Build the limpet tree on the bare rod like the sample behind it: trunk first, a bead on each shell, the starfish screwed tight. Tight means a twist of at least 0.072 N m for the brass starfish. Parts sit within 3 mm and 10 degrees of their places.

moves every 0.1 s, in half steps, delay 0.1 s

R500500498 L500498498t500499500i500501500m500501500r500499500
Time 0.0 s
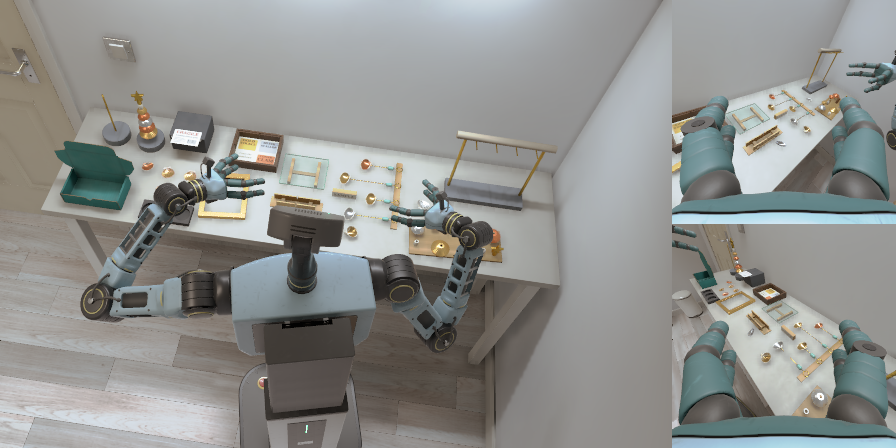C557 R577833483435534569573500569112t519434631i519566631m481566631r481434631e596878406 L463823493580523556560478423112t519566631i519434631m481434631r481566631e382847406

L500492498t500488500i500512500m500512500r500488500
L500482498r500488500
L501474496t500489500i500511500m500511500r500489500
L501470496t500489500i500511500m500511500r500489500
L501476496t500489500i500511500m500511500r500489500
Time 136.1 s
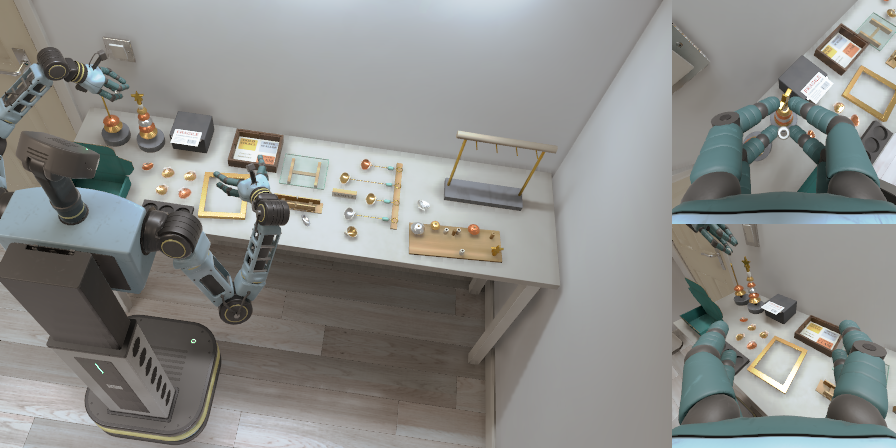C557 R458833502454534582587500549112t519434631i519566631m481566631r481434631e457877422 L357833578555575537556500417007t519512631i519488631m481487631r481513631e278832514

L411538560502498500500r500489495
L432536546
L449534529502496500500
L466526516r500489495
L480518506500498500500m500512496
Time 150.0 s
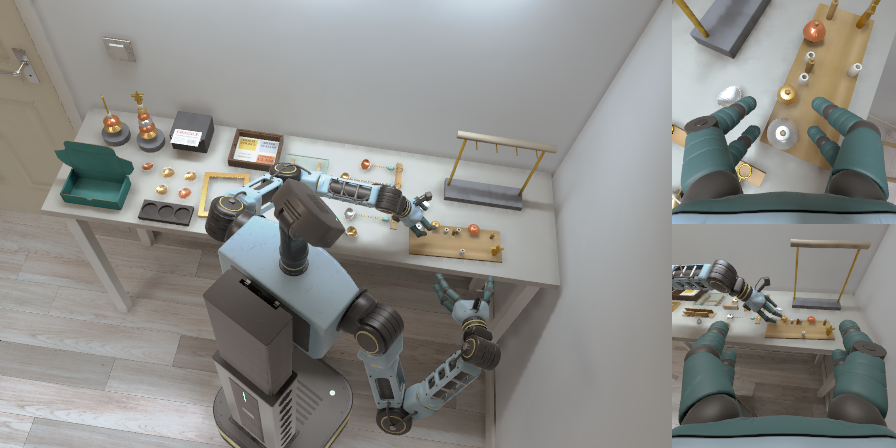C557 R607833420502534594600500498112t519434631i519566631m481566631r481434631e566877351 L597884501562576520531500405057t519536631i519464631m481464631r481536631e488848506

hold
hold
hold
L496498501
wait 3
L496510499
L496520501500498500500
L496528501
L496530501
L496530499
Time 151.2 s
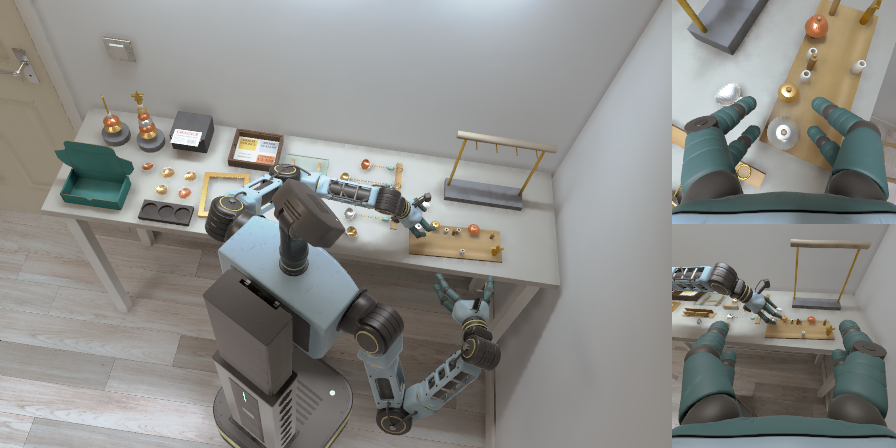C557 R607833420502534594600500498112t519434631i519566631m481566631r481434631e566877351 L597887501562576520531500405057t519536631i519464631m481464631r481536631e487849505

L496528499
hold
hold
hold
Lt500495500i500505500m500505500r500495500
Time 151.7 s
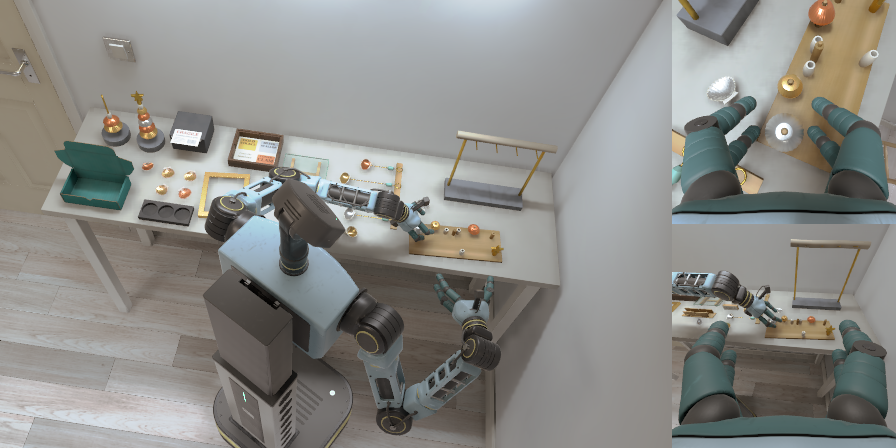C557 R607833420502534594600500498112t519434631i519566631m481566631r481434631e566877351 L596892501562576520531500405057t519536631i519464631m481464631r481536631e487851504

hold
Lt500495500i500505500r500495500
Lt500495500i500505500m500505500r500495500
Lt500495500i500505500m500505500r500495500
Lt500498500i500503500m500503500r500497500
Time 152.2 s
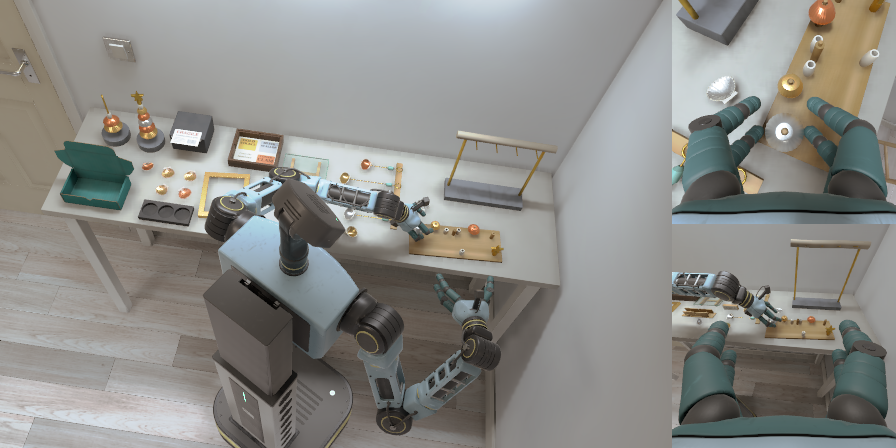C557 R607833420502534594600500498112t519434631i519566631m481566631r481434631e566877351 L596892501562576520531500405046t519531631i519469631m481469631r481531631e487851504

Lt500496500i500508499m500508499r500492499
Lt500492498i500513497m500514497r500486497
Lt500491498i500515496m500517496r500483496
Lt500502501i500496501m500501500r500499500
Lr500499500
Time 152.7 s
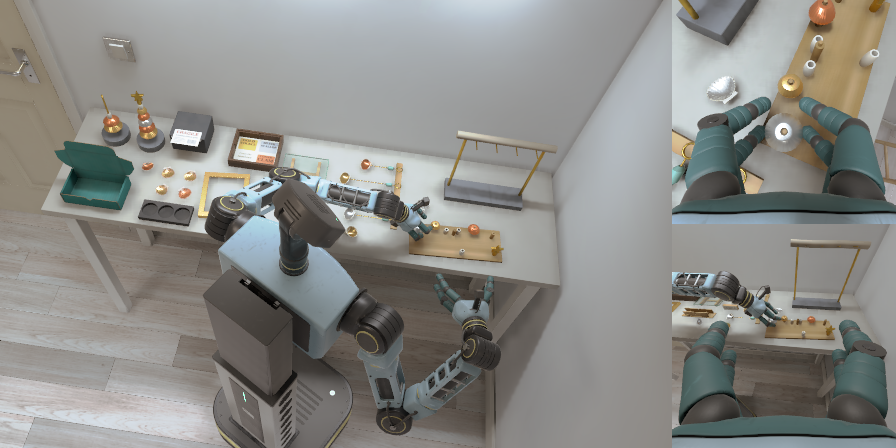C557 R607833420502534594600500498112t519434631i519566631m481566631r481434631e566877351 L596892501562576520531500405021t519521629i519483628m481473631r481528631e487851504

hold
Lm500502500
L498500500t500501500m500503500r500497500
hold
L498498500m500504500
L496488499r500496500
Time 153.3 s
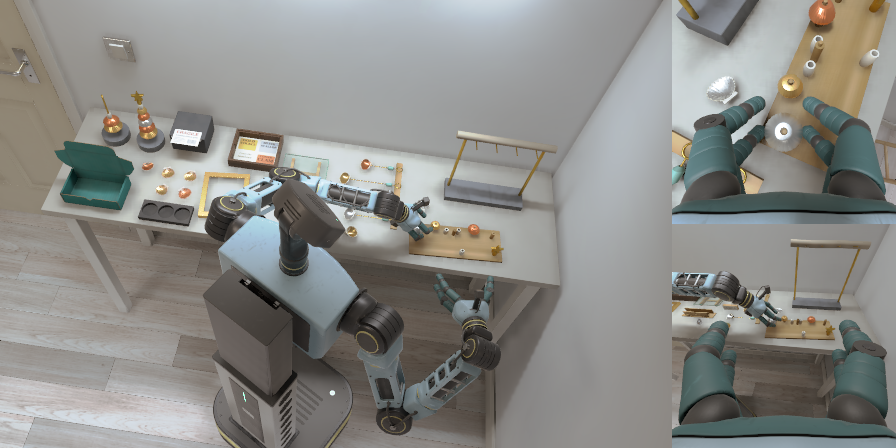C557 R607833420502534594600500498112t519434631i519566631m481566631r481434631e566877351 L596892501562576520531500405038t519527631i519473631m481471631r481529631e487851504

L496472501
L491446506500502500500m500504499
L481422513m500505499r500495499e489466524
L460402527500504500500e472458539
L441390539500506500500m500505499e454452548
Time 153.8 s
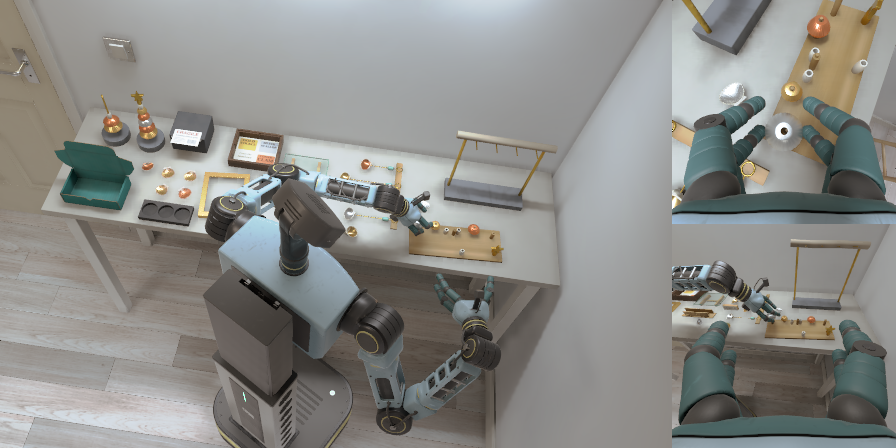C557 R607833420502534594600500498112t519434631i519566631m481566631r481434631e565877351 L595884502562576520531500405038t519527631i519473631m481472631r481529632e486849506

L427384551500510500500
L421380558500510500500r500494499
L417380559500510502500m500506499r500494498
L417380559500510502500
L417380559500510500500r500494498
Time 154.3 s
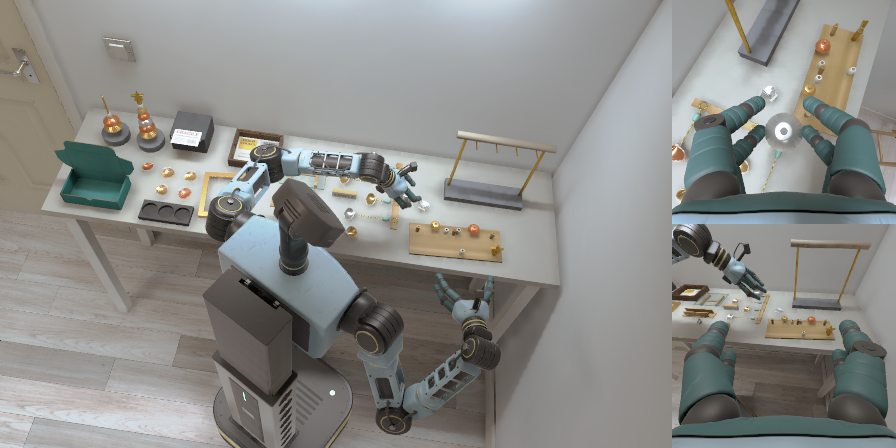C557 R606833420502534594600500498112t519434631i519566631m481566631r481434631e565877351 L580859513563576516525500403038t519527631i519473631m481472631r481528631e473838517

L417380559500512500500
L415380559500512500500e440448523
L417380559500510500500m500507499r500493499e443446519
L419384557500510500500m500507498
L424390554500510500500
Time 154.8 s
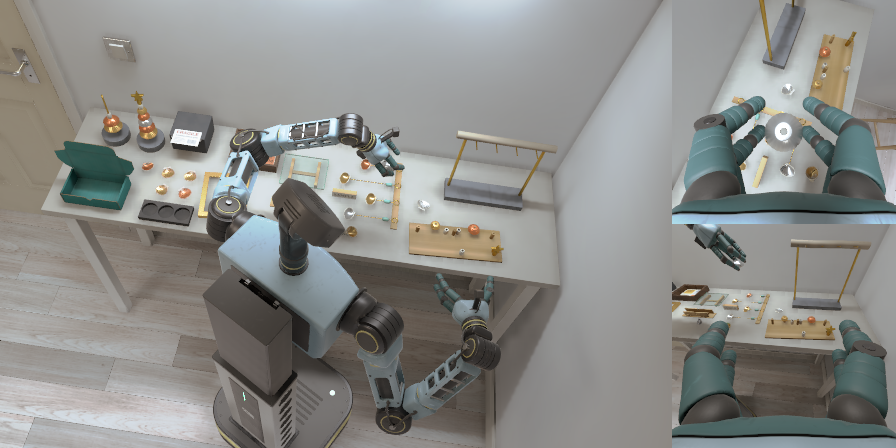C557 R606833420502534594600500498112t519434631i519566631m481566631r481434631e565877351 L566838524564576512519500402038t519527631i519473631m481472631r481528631e463831521

L436408544
L450430535500506502500r500492499
L469458520m500507499
L484478509500502500500
L491492502m500508499
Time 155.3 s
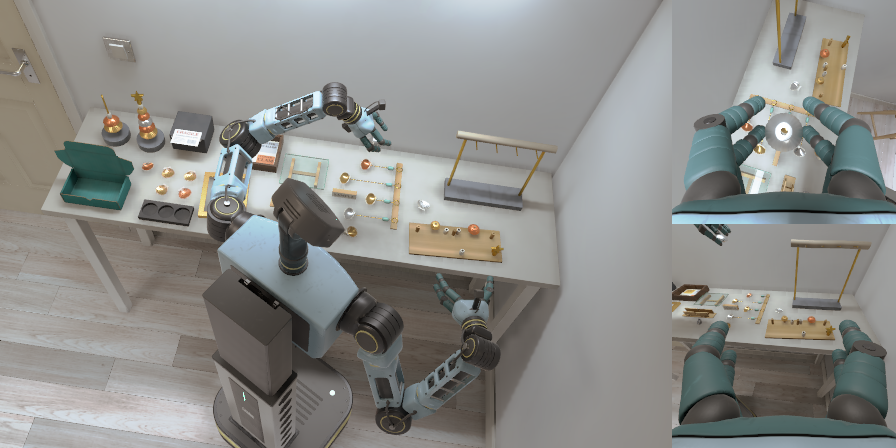C557 R606833420502534594600500498112t519434631i519566631m481566631r481434631e565877351 L556824531564576509514500401038t519527631i519473631m481472631r481528631e457824522

L496496499
Lr500492498
hold
Lr500491498
Lm500509498 B499504502
B498511507
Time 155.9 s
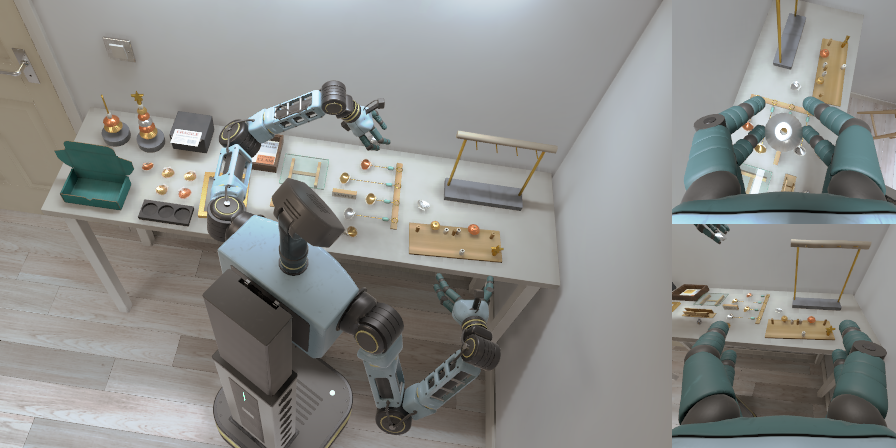C557 R606833420502534594600500498112t519434631i519566631m481566631r481434631e565877352 L555823532564576509514500401038t519527631i519473631m481472631r481528631e456823522

B496520512
B495528517
Lr500491498 B493536521
B492543525
Lm500510498 B490549529
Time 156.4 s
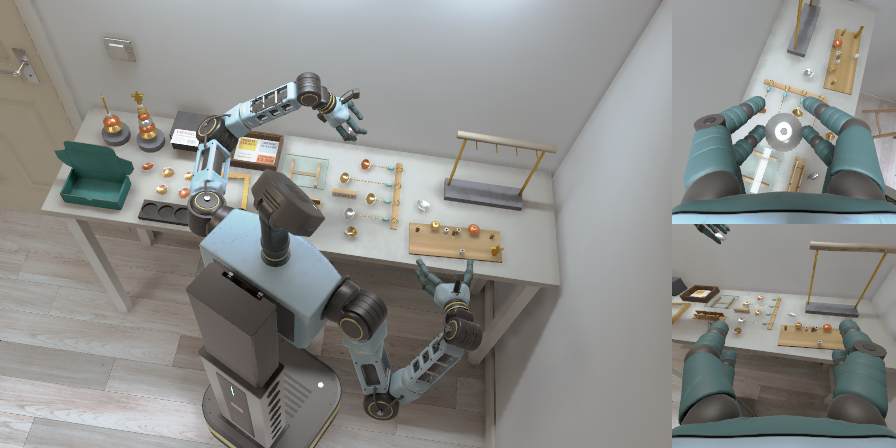C557 R593833433496534594600500504112t519434631i519566631m481566631r481434631e557877360 L535823541564576513520500402038t519527631i519473631m481472631r481528631e439824525

B489554533
Lr500490498 B487559536
B486563538
B486567540
B485569541
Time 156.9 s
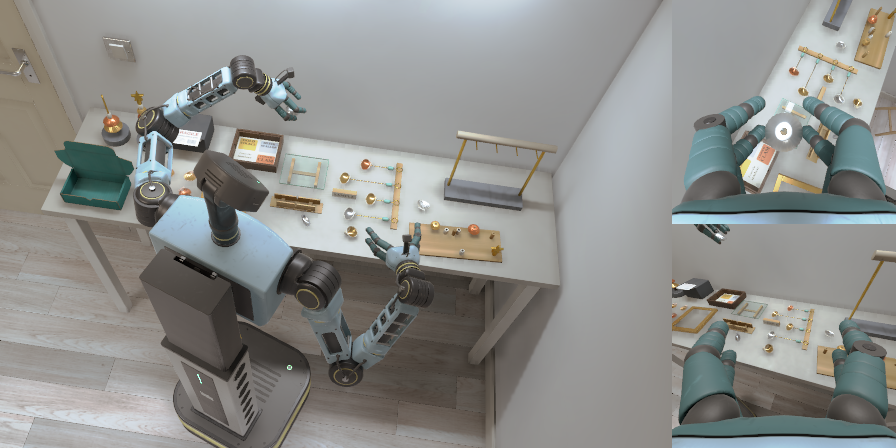C557 R559833458484534593599500517112t519434631i519566631m481566631r481434631e534877381 L488823558562576521532500405038t519527631i519473631m481472631r481528631e397823530

B485570542
B485570543
Lm500511498 B485570543
B485568541
Lm500511497r500489498 B486565539
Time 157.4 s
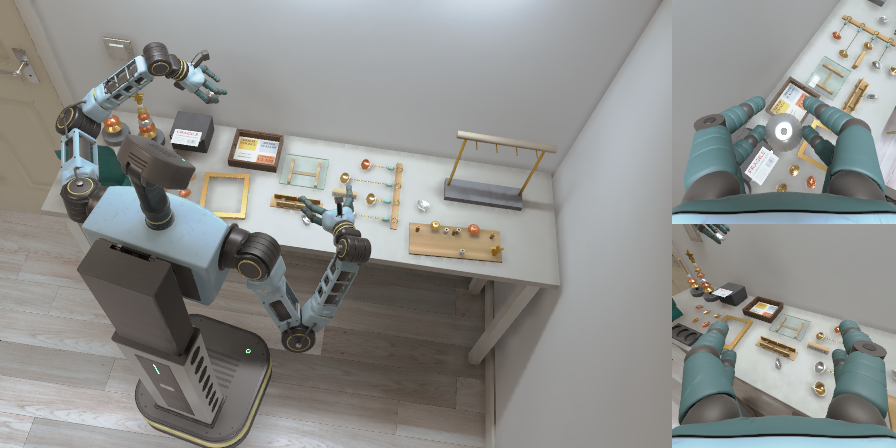C557 R509833485468534589594500534112t519434631i519566631m481566631r481434631e495877407 L422823572557576531548500412038t519527631i519473631m481472631r481528631e333823528

B487562537
B488558535
B489552532
B490546528
Lr500488497 B492540523
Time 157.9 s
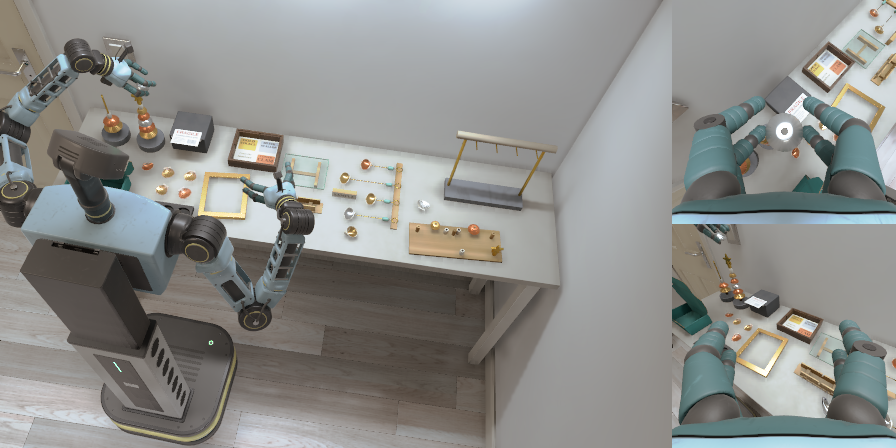C557 R474833499458534584590500544112t519434631i519566631m481566631r481434631e472877418 L377823574553576538558500418038t519527631i519473631m481473631r481528631e298823521

B494533519
B495525515
B496516510
Lm500511498r500488497 B498508505
hold
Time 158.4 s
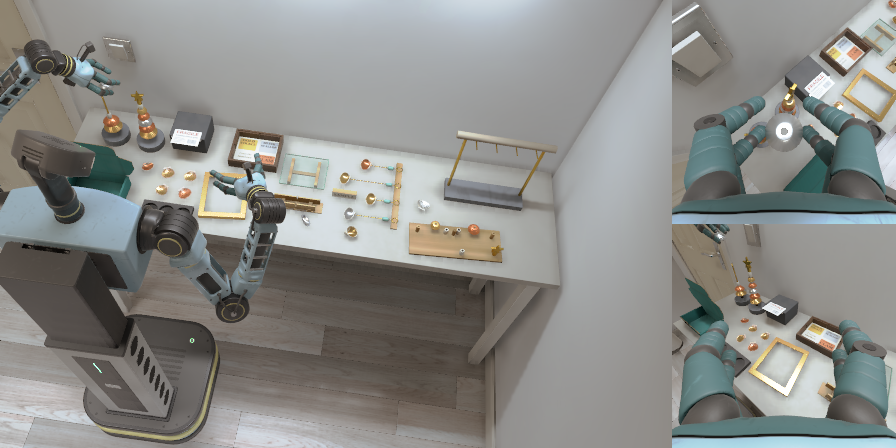C557 R455833503454534582587500549112t519434631i519566631m481566631r481434631e456877423 L354823573551576541562500422038t519527631i519473631m481473631r481528631e275823515

hold
Lr500488497
hold
hold
Lr500488497
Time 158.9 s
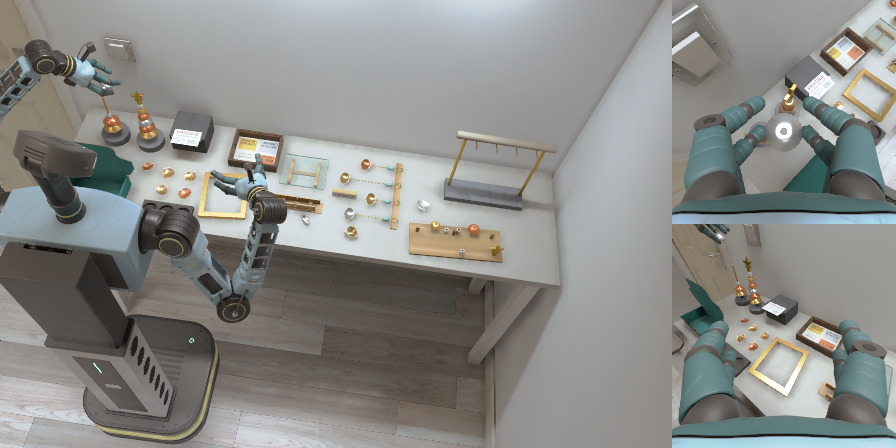C557 R456833503453534582587500549112t519434631i519566631m481566631r481434631e456877423 L355823573551576541562500422038t519527631i519473631m481472631r481527631e275823514

hold
hold
L493512507500502500500
L482530517500504500500m500512498
L467554532500506500500
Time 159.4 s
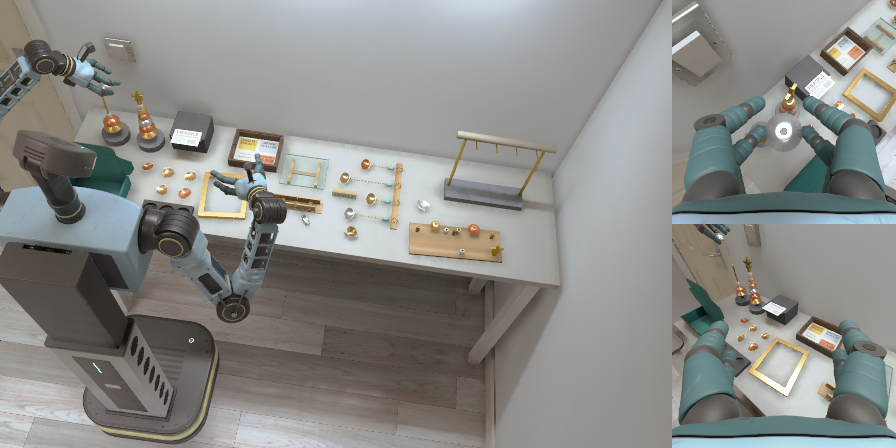C557 R456833503453534582587500549112t519434631i519566631m481566631r481434631e455877423 L355824574551576540562500422038t519527631i519473631m481472631r481527631e275824514

L455574544500508500500
L450580547500508498500m500513497r500487497
L452576546
L460564539502504500500
L465554534
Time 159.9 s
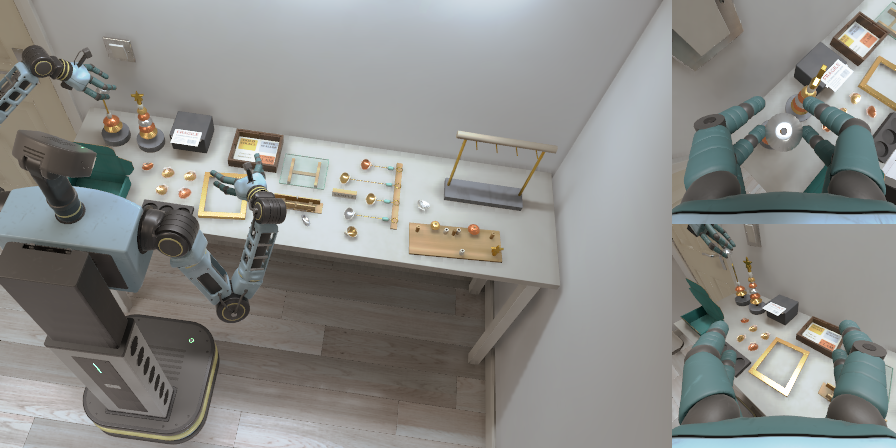C557 R456833503453534582587500549112t519434631i519566631m481566631r481434631e455877423 L347838582553576538558499419038t519527631i519473631m481472631r481527631e271830511

L472546527502502500500
L475538524
L483524515
L488512508500500500500
Lr500487498
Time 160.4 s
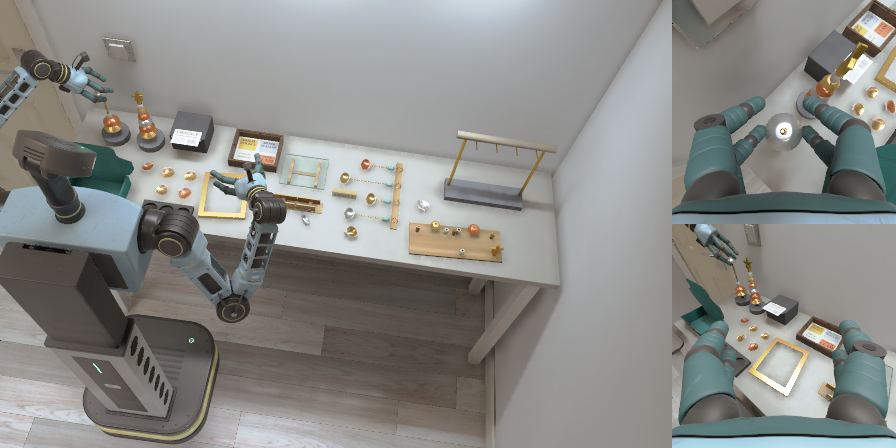C557 R456833503453534582587500549112t519434631i519566631m481566631r481434631e455877423 L342846587554576537557500418038t519527631i519473631m481472631r481527631e270833510

L498500500m500513496
hold
Lm500513496r500487497
hold
hold
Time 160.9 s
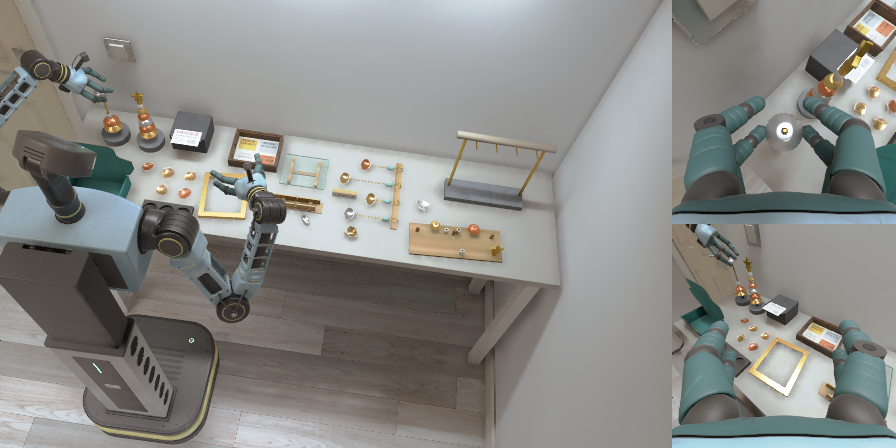C557 R456833503453534582587500549112t519434631i519566631m481566631r481434631e455877423 L342846588554576537557500418038t519527631i519473631m481473631r481528632e270833510

Lm500513497
Lr500486496
L501500496
hold
hold
L500498498
L500498498r500486496
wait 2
L500508498
L500516498r500486496
L500522498
L500520500
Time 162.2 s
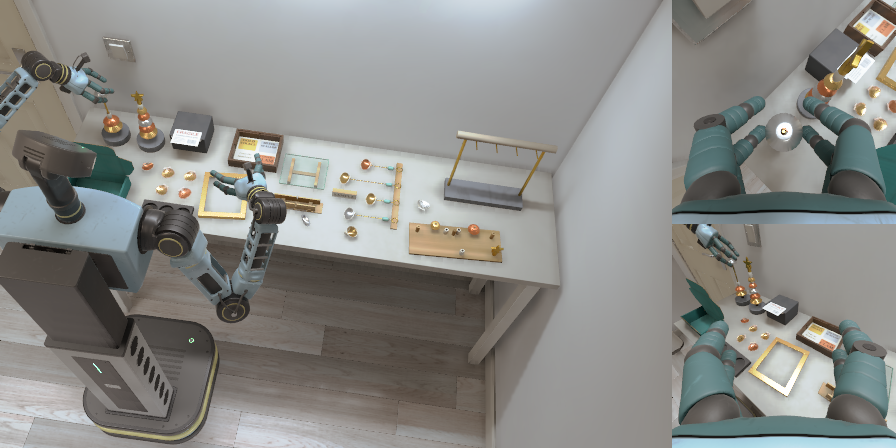C557 R456833503453534582587500549112t519434631i519566631m481566631r481434631e455877423 L342847587554576537557500418038t519527631i519473631m481473631r481527631e270834510

L500518498
L500518498
L498522498m500513498
L498528498
L498542498r500486496
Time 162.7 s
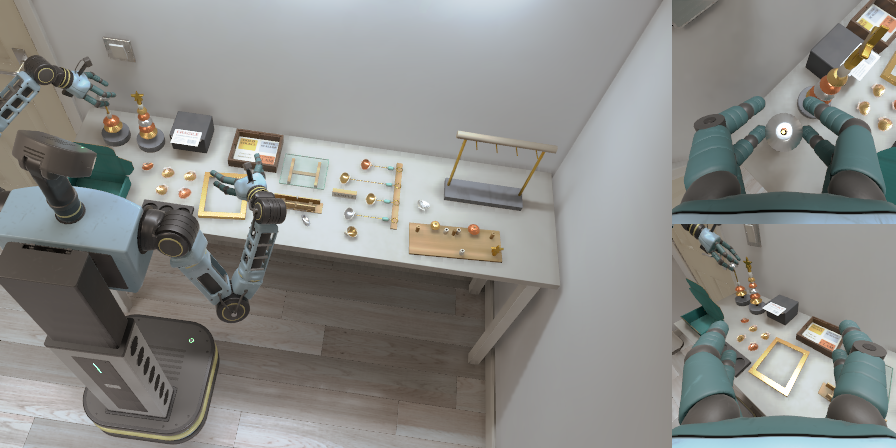C557 R456833503453534582587500549112t519434631i519566631m481566631r481434631e455877423 L342852588554576537557500418038t519527631i519473631m481472631r481527631e270836509

L498558498m500514497r500486496
L498568498e494520489
L498572498
L500566498
L500558498m500515496
